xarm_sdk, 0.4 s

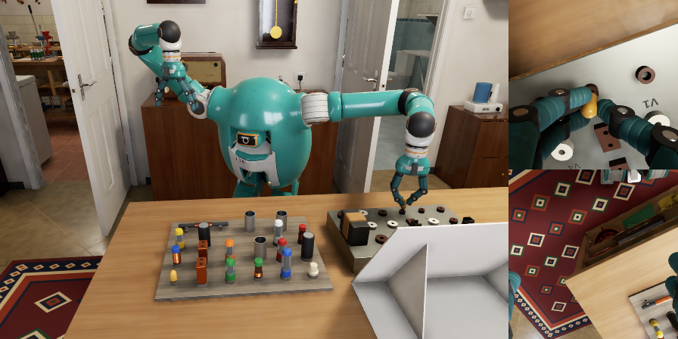R 301 -218 314, 0 0 -100, 0 100 0, 126, tips 0 -75 146, 12 74 147, -12 74 147. L 329 562 97, -1 0 -100, -6 100 0, 3, tips 0 11 145, 12 -9 147, -12 -10 147. Base. Camera 1334 443 610, -86 -31 -41, -34 94 0
right.set_servo_cartesian([301.0, -218.4, 314.4, 180.0, 0.1, 180.0])
right.set_gripper_position(850)
right.move_thumb(0.0, -74.9, 145.6)
right.move_index(11.5, 73.6, 146.7)
right.move_middle(-11.5, 73.6, 146.7)
left.set_servo_cartesian([328.9, 562.4, 97.1, 179.8, -0.5, -176.4])
left.set_gripper_position(20)
left.move_thumb(0.0, 10.5, 144.9)
left.move_index(11.5, -9.3, 146.5)
left.move_middle(-11.5, -9.8, 146.7)
base.move(0.0, 0.0, 0.0)

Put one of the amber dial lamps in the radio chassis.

left.set_servo_cartesian([329.8, 562.4, 88.1, 179.7, -0.5, -176.4])
left.set_gripper_position(0)
left.move_thumb(0.0, -0.9, 139.0)
left.move_index(11.5, -0.4, 143.1)
left.move_middle(-11.5, 0.8, 142.5)
base.move(-0.3, 0.2, 0.0)
